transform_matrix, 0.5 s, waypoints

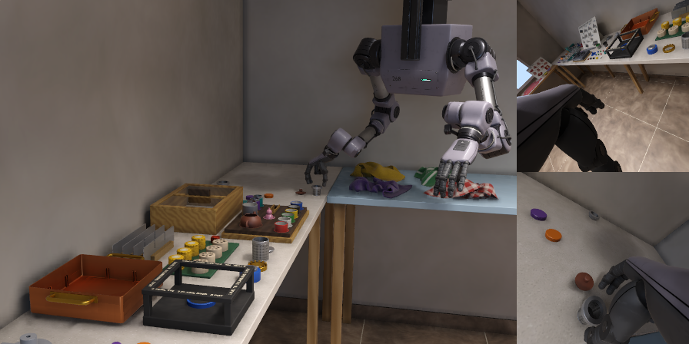R 114 -409 57, 0 0 -100, 0 -100 0, 62, tips 15 8 124, 24 85 125, 5 85 125, -11 40 66, -27 38 59. L 592 425 246, 0 0 -100, -100 0 0, 96, tips 15 12 123, 26 -105 124, 5 -106 125, -16 -106 122, -40 -102 103. Base. Camera 2138 1174 628, -71 -67 -20, -69 72 0
right matrix: 1.000 0.000 0.000 0.114 0.000 -1.000 0.000 -0.409 0.000 0.000 -1.000 0.057; gripper: 0.062; thumb: 0.015 0.008 0.124; index: 0.024 0.085 0.125; middle: 0.005 0.085 0.125; ring: -0.011 0.040 0.066; little: -0.027 0.038 0.059
left matrix: 0.000 -1.000 0.000 0.592 -1.000 0.000 0.000 0.425 0.000 0.000 -1.000 0.246; gripper: 0.096; thumb: 0.015 0.012 0.123; index: 0.026 -0.105 0.124; middle: 0.005 -0.106 0.125; ring: -0.016 -0.106 0.122; little: -0.040 -0.102 0.103
base: 0.000 0.000 0.000

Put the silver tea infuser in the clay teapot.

right matrix: 1.000 -0.001 0.000 0.114 -0.001 -1.000 0.000 -0.409 0.000 0.000 -1.000 0.043; gripper: 0.022; thumb: 0.015 0.026 0.124; index: 0.022 0.068 0.125; middle: 0.005 0.069 0.125; little: -0.027 0.037 0.059
